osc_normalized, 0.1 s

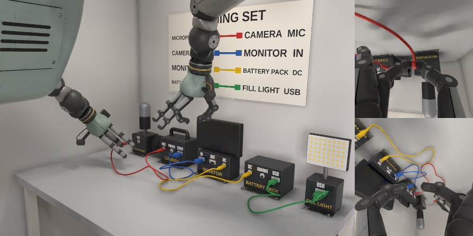R 626 -60 204, 17 20 -97, -77 64 -1, 23, tips 0 -21 129, 23 103 129, 0 20 131, -23 103 129. L 740 286 72, 61 -32 -72, 52 85 6, 5, tips 0 13 145, 23 -85 143, 0 -10 146, -23 -80 145. Base. Camera -186 -431 395, 87 45 -20, 46 -89 0

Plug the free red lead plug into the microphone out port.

[0.000, 0.000, 0.000, 0.000, 0.000, 0.000, 0.64, 0.000, 0.000, 0.000, 0.000, 0.000, 0.000, 0.000, 0.000, 0.000, 0.000, 0.000, 0.000, 0.065, 0.020, -0.039, -0.011, 0.016, 0.049, 1.00, 0.000, 0.000, 0.000, 0.000, 0.000, 0.000, 0.000, 0.000, 0.000, 0.000, 0.000, 0.000, 0.000, 0.000, 0.000]
